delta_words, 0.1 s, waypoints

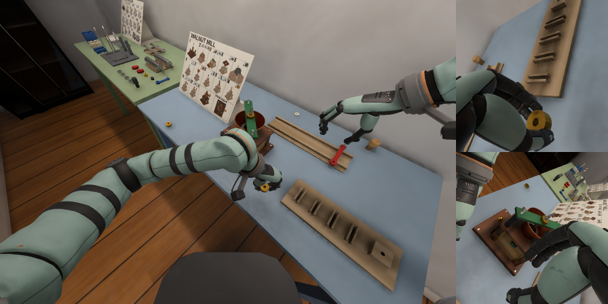R 246 253 239, 1 100 1, -77 0 64, 38, tips 12 14 104, 18 64 105, 4 64 105. L 109 424 186, 0 100 0, -100 0 -10, 21, tips 13 -22 104, 18 -56 105, 3 -56 105. Base. Head 0 43. Camera 515, 0 80 60, 100 0 0

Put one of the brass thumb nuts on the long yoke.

R away 1 tipaway 0 open 1t500500500i500500499m500500500 L left 6 up 23 away 24 tipaway 1 ccw 2 close 15t501491498i499508497m500504499 B500500500 E499499
